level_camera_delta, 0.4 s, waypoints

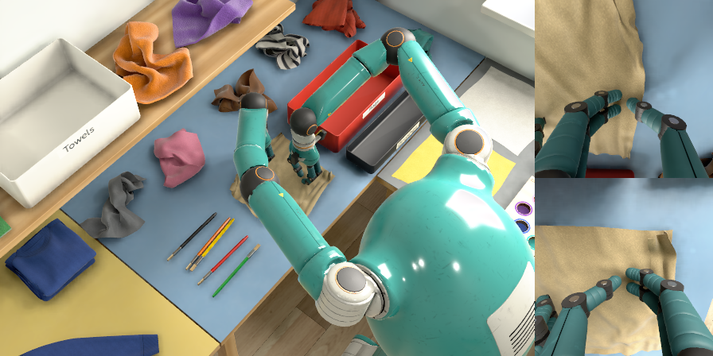R 42 1595 1116, 1 100 0, 75 -1 -66, 6, tips 0 -12 145, 12 11 146, -12 11 147. L -88 1597 1176, 0 100 0, -76 0 65, 6, tips 0 12 145, 12 -11 147, -12 -11 147. Base. Camera 1614, -3 82 57, 100 4 0

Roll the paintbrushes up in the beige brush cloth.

R500503501500500500501t500500500i500500500m500500500 L500504500500500500504t500503502i500499501m500500500
